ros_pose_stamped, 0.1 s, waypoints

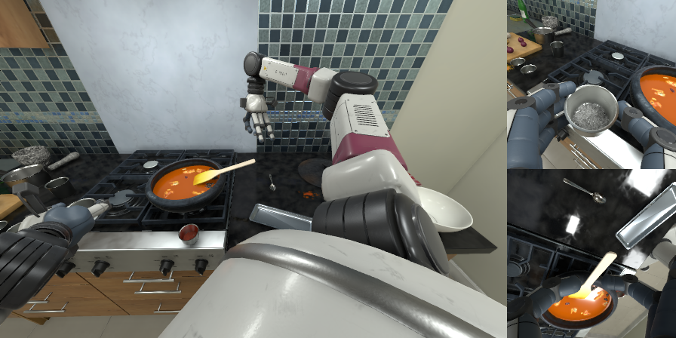R 462 -581 1189, -3 16 -99, -91 40 9, 22, tips 0 -21 129, 23 100 132, 0 19 130, -23 98 133. L 595 -53 1145, 86 -31 -40, -34 -94 1, 57, tips 0 38 145, 23 -28 146, 0 -37 147, -23 -32 147. Camera 94 -72 1459, 48 -67 -57, -81 -58 0
right_pose: {position: {x: 0.4616, y: -0.5814, z: 1.1894}, orientation: {x: -0.541, y: 0.837, z: 0.076, w: 0.031}}
right_gripper: {position: 0.0221}
right_thumb: {thumb_x: 0.0000, thumb_y: -0.0209, thumb_z: 0.1292}
right_index: {index_x: 0.0230, index_y: 0.0999, index_z: 0.1316}
right_middle: {middle_x: 0.0000, middle_y: 0.0189, middle_z: 0.1304}
right_ring: {ring_x: -0.0230, ring_y: 0.0977, ring_z: 0.1335}
left_pose: {position: {x: 0.5947, y: -0.0534, z: 1.1445}, orientation: {x: 0.824, y: -0.143, z: 0.539, w: 0.097}}
left_gripper: {position: 0.0573}
left_thumb: {thumb_x: 0.0000, thumb_y: 0.0383, thumb_z: 0.1452}
left_index: {index_x: 0.0230, index_y: -0.0277, index_z: 0.1462}
left_middle: {middle_x: 0.0000, middle_y: -0.0367, middle_z: 0.1471}
left_ring: {ring_x: -0.0230, ring_y: -0.0324, ring_z: 0.1466}

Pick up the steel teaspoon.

right_pose: {position: {x: 0.4564, y: -0.6126, z: 1.1751}, orientation: {x: -0.380, y: 0.920, z: 0.086, w: 0.048}}
right_gripper: {position: 0.0218}
right_thumb: {thumb_x: 0.0000, thumb_y: -0.0208, thumb_z: 0.1293}
right_index: {index_x: 0.0230, index_y: 0.1030, index_z: 0.1287}
right_middle: {middle_x: 0.0000, middle_y: 0.0186, middle_z: 0.1302}
right_ring: {ring_x: -0.0230, ring_y: 0.1024, ring_z: 0.1287}
left_pose: {position: {x: 0.5945, y: -0.0536, z: 1.1447}, orientation: {x: 0.824, y: -0.143, z: 0.539, w: 0.097}}
left_gripper: {position: 0.0423}
left_thumb: {thumb_x: 0.0000, thumb_y: 0.0283, thumb_z: 0.1442}
left_index: {index_x: 0.0230, index_y: -0.0280, index_z: 0.1462}
left_middle: {middle_x: 0.0000, middle_y: -0.0259, middle_z: 0.1459}
left_ring: {ring_x: -0.0230, ring_y: -0.0274, ring_z: 0.1463}
